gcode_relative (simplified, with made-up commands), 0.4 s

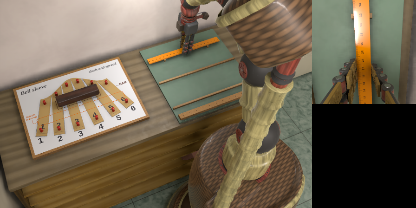R 603 -263 41, 0 0 -100, 96 -28 0, 30. Base. Camera -182 636 1291, 42 -39 -82, -66 -75 3

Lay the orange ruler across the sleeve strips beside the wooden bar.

G91 G1 X0.3 Y0.7 Z15.8 A-0.1 B0.0 C-0.5 S28.2
